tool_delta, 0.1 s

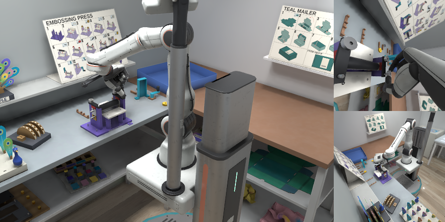R -192 741 1613, 54 83 14, -21 -4 98, 9, tips 24 45 154, 25 86 156, 9 64 90, -15 61 80, -32 60 73. Base. Camera 889, 1 46 89, 100 -2 0

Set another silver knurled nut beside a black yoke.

R503499505500500500491t501504498i500496499m500499500r500500500l501500500
